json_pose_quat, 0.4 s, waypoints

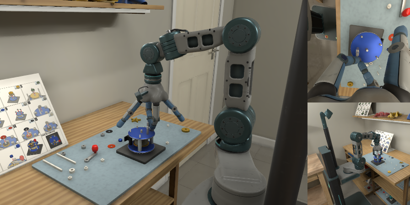R 425 -99 112, 0 0 -100, 80 -61 0, 0, tips 0 -10 156, 119 0 143, 0 9 156, -118 0 144. Base. Camera -105 641 507, 55 -77 -32, -81 -58 2
{"arm": {"position": [0.425, -0.099, 0.112], "rotation": [0.000, 0.896, 0.444, -0.001], "gripper": 0.000, "thumb": [0.000, -0.010, 0.156], "index": [0.119, 0.000, 0.143], "middle": [0.000, 0.009, 0.156], "ring": [-0.118, 0.000, 0.144]}, "base": [0.000, 0.000, 0.000]}

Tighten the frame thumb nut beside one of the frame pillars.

{"arm": {"position": [0.425, -0.100, 0.112], "rotation": [0.000, 0.583, 0.813, 0.000], "gripper": 0.010, "thumb": [0.000, -0.014, 0.158], "index": [0.123, 0.000, 0.138], "middle": [0.000, 0.014, 0.158], "ring": [-0.124, 0.000, 0.138]}, "base": [0.000, 0.000, -0.001]}
